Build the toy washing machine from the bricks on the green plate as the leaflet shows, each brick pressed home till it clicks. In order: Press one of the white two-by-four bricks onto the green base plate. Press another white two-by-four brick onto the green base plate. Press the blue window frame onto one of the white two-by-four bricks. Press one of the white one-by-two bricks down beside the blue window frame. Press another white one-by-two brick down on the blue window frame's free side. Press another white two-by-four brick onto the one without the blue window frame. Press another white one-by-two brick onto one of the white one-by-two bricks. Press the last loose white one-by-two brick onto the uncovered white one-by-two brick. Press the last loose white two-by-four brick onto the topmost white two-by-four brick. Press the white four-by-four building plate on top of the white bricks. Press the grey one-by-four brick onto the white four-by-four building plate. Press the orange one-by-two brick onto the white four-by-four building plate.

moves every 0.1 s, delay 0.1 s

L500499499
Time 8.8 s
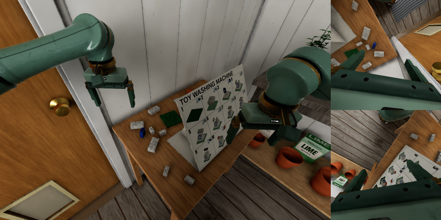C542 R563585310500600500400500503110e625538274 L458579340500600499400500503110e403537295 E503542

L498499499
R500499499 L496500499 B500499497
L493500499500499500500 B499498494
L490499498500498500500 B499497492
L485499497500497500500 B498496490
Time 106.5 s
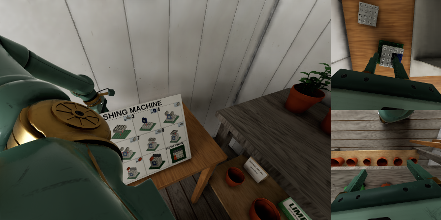C542 R609586236500600500441500581110e615533164 L431626368524597504514500401040e405519319 E555542

L521490519500534506500
L526501525501535506500
L527507527502535506500
L527511526503534505500
L527513526504534505500
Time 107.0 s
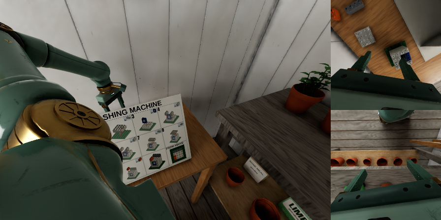C542 R609586236500600500441500581110e615533163 L441622378513599493455500411078e410525328 E555542

L526515526505535504500
L525518525505535504500
L521523521506532503500
L515526515506529502500
L508524509505524501500
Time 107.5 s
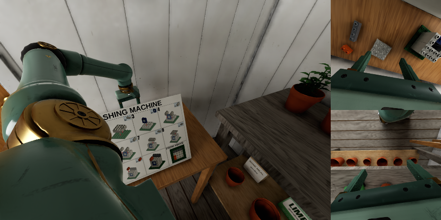C542 R609586236500600500441500581110e615533163 L454631391502600495411500454078e421539340 E555542

L503519504504518501500
L500511501502510501500
hold
hold
hold
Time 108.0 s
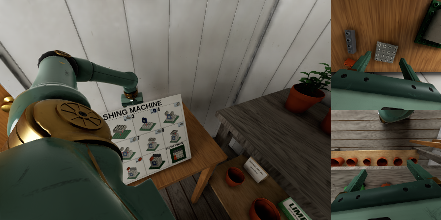C542 R609586236500600500441500581110e615533164 L456639394500600499402500480078e424544343 E555542

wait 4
L499504500
L500509501
L500513501
L501515500
L500513500
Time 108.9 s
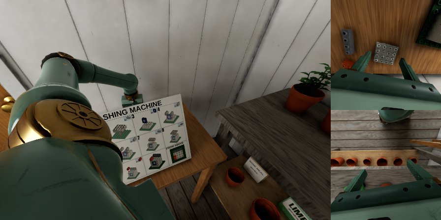C542 R609586236500600500441500581110e615533164 L456643394500600499402500480078e426546343 E555542

L500510500
L500507500
L500504500
hold
L500500499501500500460
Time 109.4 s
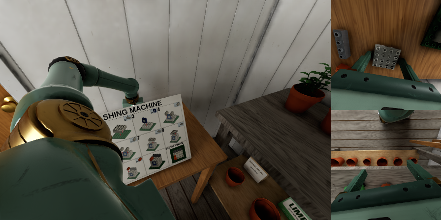C542 R609586236500600500441500581110e615533164 L456648394500600500402500480078e428549344 E555542

L500500499501500500460
L499499500500500500460
L500499500500500499490
L500499500500500499490
L500495499500500500490
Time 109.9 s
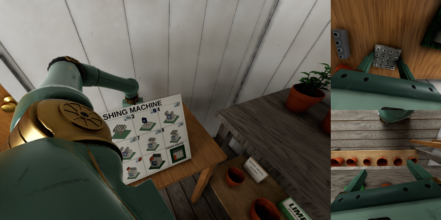C542 R609586236500600500441500581110e615533164 L456648394500600500402500480063e427549344 E555542

L500490500
L500485500
L499481499500502500500
L498473498500512500500
L496467496499523500500
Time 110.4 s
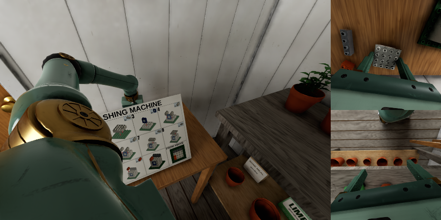C542 R609586236500600500441500581110e615533164 L456642394500600501402500481063e425545343 E555542

L490466489499530500500
L484469482500533501500e478476483
L479475475500534501500e475476478
L476481471499534500500
L474484469499534500500
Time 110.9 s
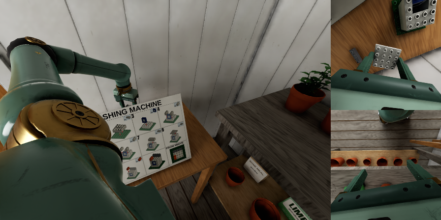C542 R609586236500600500441500581110e615532163 L450626387500600501406499533063e415533335 E555542

L473486469499534500500
L473487469499534500500
L473491469500534501500
L476500471500532501500e483493474
L479509476499529500500
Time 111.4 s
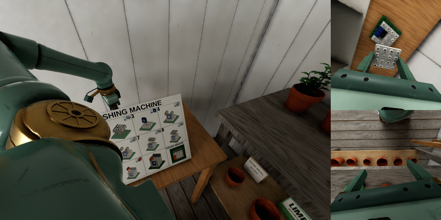C542 R609586236500600500441500581110e615532164 L437619371500600501442500582063e405522321 E555542

L487515485499523500500
L494516493500517500500
L499512498500511500500
L499506499500506500500
L499502500
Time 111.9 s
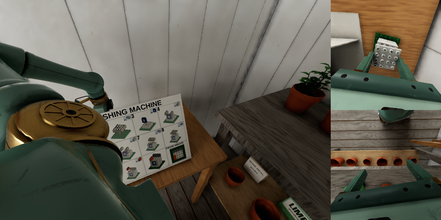C542 R609585236500600500441500581110e615532163 L431625364500600500477500597063e402524316 E555542

hold
L500500500
hold
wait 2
L501503499
L502507498
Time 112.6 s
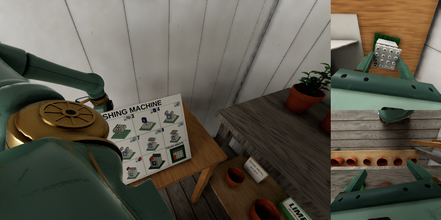C542 R609585236500600500441500581110e615532164 L431626364500600500479500598063e402524317 E555542

L502510499499499500500
L501509500
L500507500500500500500
L499505499
L500505499
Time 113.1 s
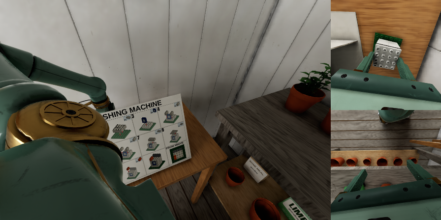C542 R609585236500600500441500581110e615532163 L432630363500600499478501598063e403526319 E555542

L500506500
hold
L500506500
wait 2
L500503500
L500501500
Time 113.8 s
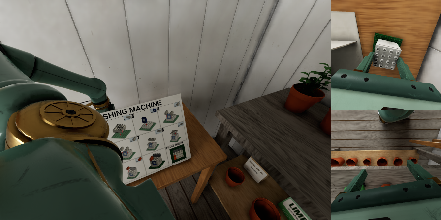C542 R609586236500600500441500581110e615533164 L431631364500600500478501598063e403526320 E555542

L500500500
L500500500500500500514
L500500499500500500509
hold
hold
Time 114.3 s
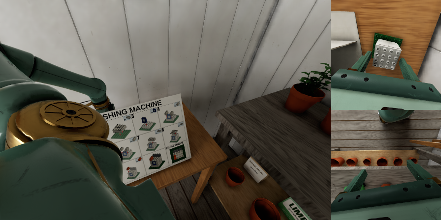C542 R609585236500600500441500581110e615532164 L431631363500600500478501598072e403526319 E555542

L500498500
L500495500
L500491500e497498495
L499491500e496499494
L499493499
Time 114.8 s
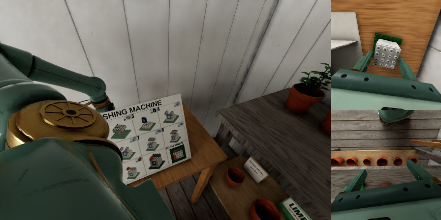C542 R609585236500600500441500581110e615532163 L431629363500600499478501598072e402525318 E555542

hold
L500498500
hold
L500500500500500500466
hold
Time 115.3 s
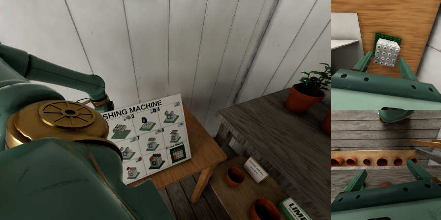C542 R609586236500600500441500581110e615532163 L431627363500600499478501598072e402525317 E555542

hold
hold
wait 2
L500501500
L500503500
L499507500
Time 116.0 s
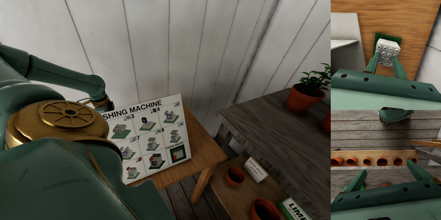C542 R609586236500600500441500581110e615532164 L432628363500600499478501598038e402525317 E555542

L499510500
L500512500
L500515500
L500517500
L500515500
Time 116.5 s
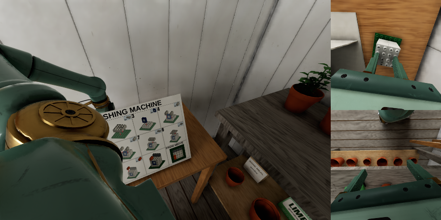C542 R609586236500600501441500581110e615533164 L431629364500600500478500598038e402526319 E555542

hold
hold
L500517500
L500518500
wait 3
L500503500
L502488501500500500500
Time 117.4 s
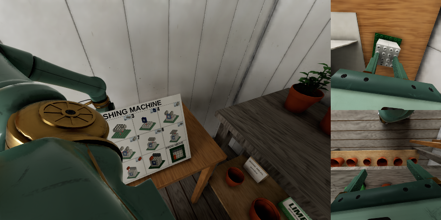C542 R609586236500600501441499581110e615533165 L431629364500600500478500598038e402526320 E555542

L512475507
L524470513501499500540e503498504
L538487522e512511521
L548506530500499500500e523521536
L553515533500498500500e530528541
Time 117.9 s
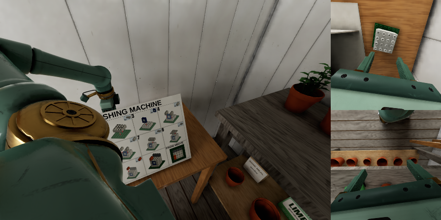C542 R609585236500600501441500581110e615532164 L440620370500600500478500597076e404525322 E555542

L554514532
L554513532
L553514531500499499500
L550516530500498500500
L543518526
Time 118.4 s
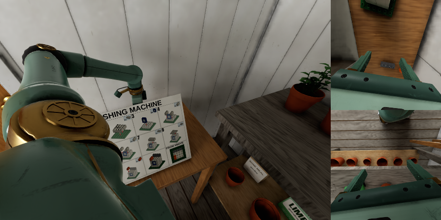C542 R609585236500600500441500581110e615532164 L468628387500600499476501597078e422541341 E555542

L530521518
L517522510
L506515505
hold
L500500500501499499500
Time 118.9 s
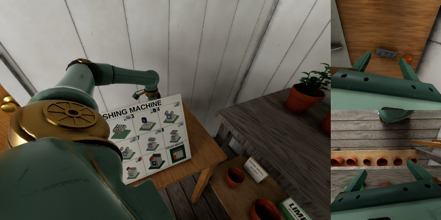C542 R609585236500600500441500581110e615532163 L482638395499600499474501597078e437552348 E555542

L500499499
hold
L499500500
L499504501
L500509501
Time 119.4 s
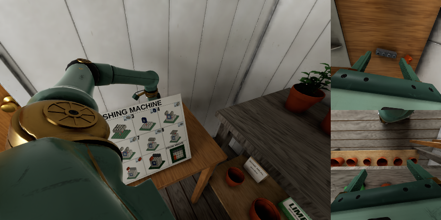C542 R609586236500600500441500581110e615532163 L482638395500600500473500596078e436552348 E555542

L500512500
L500512499
L499510500
L500509500
L500507499
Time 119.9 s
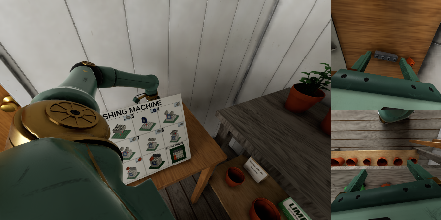C542 R609586236500600500441500581110e615532163 L482644396500600500473500596078e438555348 E555542

L500504499500499500460
L500501500500499500460
L500500500500500500460
hold
hold
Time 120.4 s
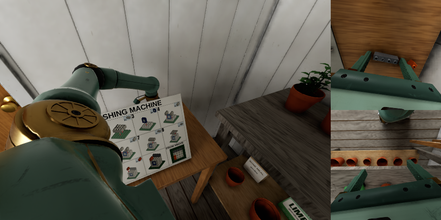C542 R609586236500600500441500581110e615532163 L482646396500600500473500596078e439556349 E555542

L499500500500500500460
L499499500500500500490
L500495500500500500490
L500490500501500500490
L500485499
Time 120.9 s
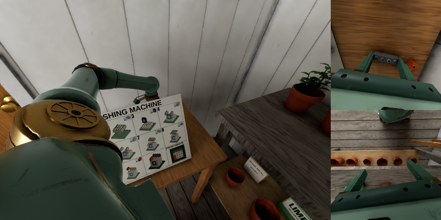C542 R609586236500600500441500581110e615532163 L482645396500600500473500596062e439555349 E555542

L499480499500498500500
L493472497499488500500
L485467493499478500500
L472471486500471500500
L462478481500468500500
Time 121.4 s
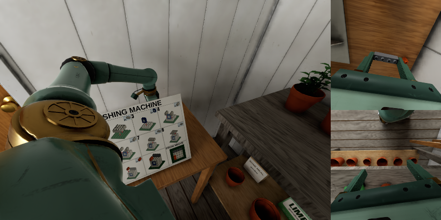C542 R609586236500600500441500581110e615532163 L479633394500600500458500591062e432549347 E555542

L455484478499467499500
L453487477499466499500e466473476
L453487477499466500500e469474474
L454487477499466500500e472476473
L454487477499467500500
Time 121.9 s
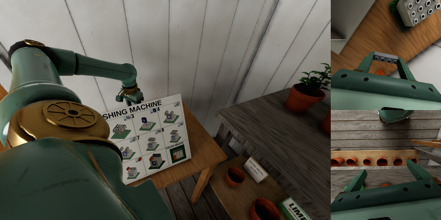C542 R609586236500600500441500581110e615532163 L457624383500600501414499551062e415535335 E555542

L455487478499467499500
L456490479499469499500
L460494481499472500500
L471503486500477500500e491491484
L482510491500483500500
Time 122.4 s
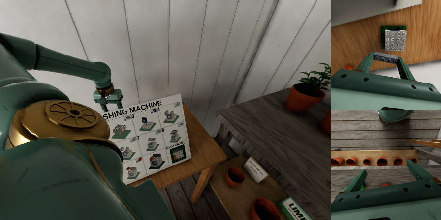C542 R609586236500600500441500581110e615533164 L435619372500600500400500496062e405522320 E555542

L492510496500490500500
L496506499500495500500
L499503500
hold
hold
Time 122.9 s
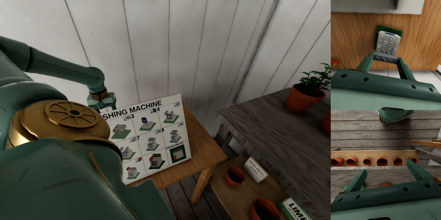C542 R609586236500600500441500581110e615532164 L430622369500600500402500478062e404522319 E555542

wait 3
L500503500500500501500
L501507500
L501509500
L500508500
L499506500
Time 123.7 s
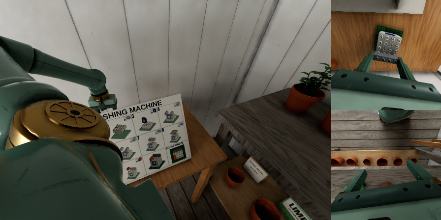C542 R609586236500600500441500581110e615533163 L430625369499600500402499478062e404523320 E555542

L500505500
L500507500
L500510500
hold
L500506499
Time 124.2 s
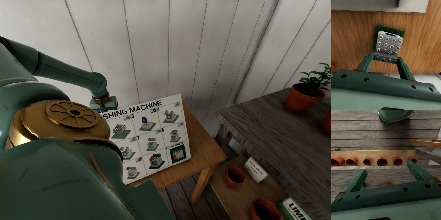C542 R609586236500600500441500581110e615533164 L430628370499600501402499478062e405524322 E555542

hold
hold
L500503499500500500509
L500501499
L500500500
L500499500499500500514
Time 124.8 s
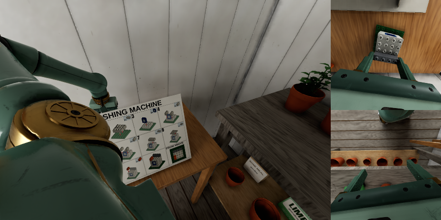C542 R609586236500600500441500581110e615533163 L430628369499600501402499478063e405524322 E555542

L500499500499500500508
L499500500500500500497
hold
L500499499500500500497
L500495500
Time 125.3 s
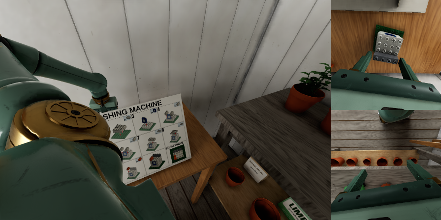C542 R609586236500600500441500581110e615532164 L430628369499600500402499478074e405524322 E555542

L500491500501500500500
L500487500
L502484501
L509478508502503500500e498496496
L518476516504506501500e501499501
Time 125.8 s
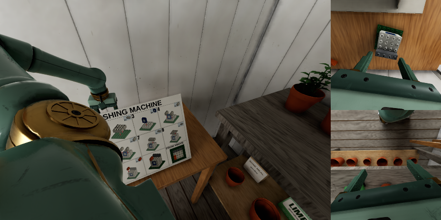C542 R609586236500600500441500581110e615533164 L431622370499600501402499479071e405522320 E555542

L529489525505508501500e508509514
L539505532505509500497e516520527
L543514536505509500509e521526532
L543515536506509500497e523527530
L543514535507509500500
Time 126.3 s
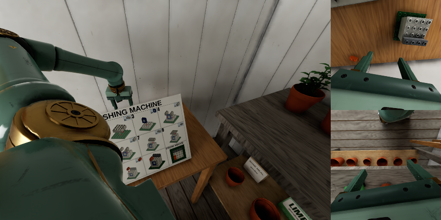C542 R609586236500600500441500581110e615532163 L448621385499600509400499494068e410528329 E555542

L543513535507508500497
L543514535507508500500
L543515535506509499497
L540517532506509499500
L535520528506508499497
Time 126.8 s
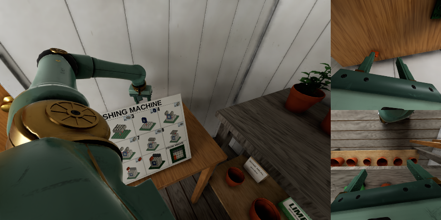C542 R609586236500600500441500581110e615532163 L470629404502598519400500510059e424543343 E555542

L524521521505506499500
L513520513504505499497
L505512506
L501504502502501500497
L499500501501500500500
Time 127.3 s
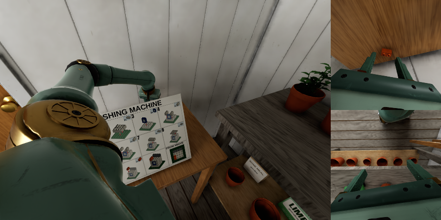C542 R609586236500600500441500581110e615532163 L479638412505597525402500518050e436553348 E555542

L499500500500500500497
hold
L500500500
L500504501501498500500
L500509502500496500500
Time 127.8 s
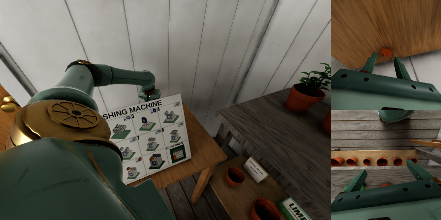C542 R609586236500600500441500581110e615532163 L479638413504597525402500518047e436553348 E555542

L500512502500496500500
L500511502500498500503
L500510502
L500508502500501500496
L500506502
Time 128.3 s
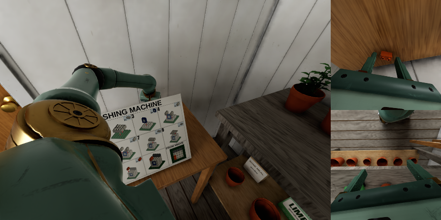C542 R609586236500600500441500581110e615532164 L479644414503597525401500514050e439556348 E555542

L500504501500500500460
L500502500500500500460
L500500500500500500490
L500500500500500500490
L500500500500500500490
L499496499
L499491499
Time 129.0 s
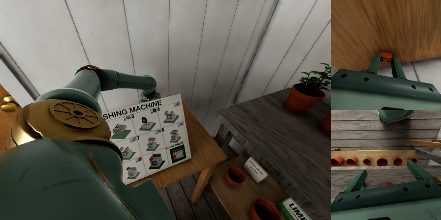C542 R609586236500600500441500581110e615532164 L479645414503597525401500514030e440558349 E555542

L499485498
L498481495500501499500
L489477483500511500500
L478474470500522500500
L470472460500529500500
